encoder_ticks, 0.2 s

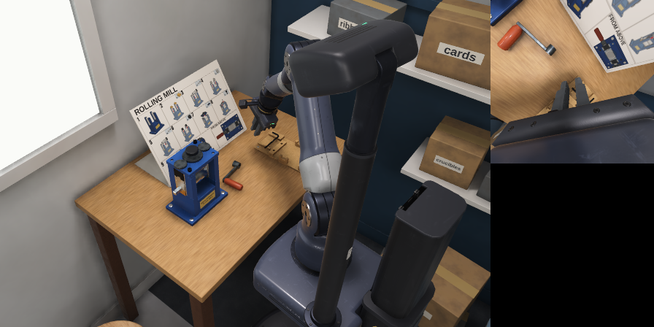R joints 33 47 81 20 37 60, 547 -261 140, 34 3 -94, 90 -31 31, 15. Torso joints 540. Base. Camera -315 681 1171, 51 -52 -68, -72 -69 0
2424,2587,2974,2277,2471,2729,15,540,0,0,2048

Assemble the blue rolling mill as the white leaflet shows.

2487,2636,2953,2375,2442,2490,15,540,0,0,2048
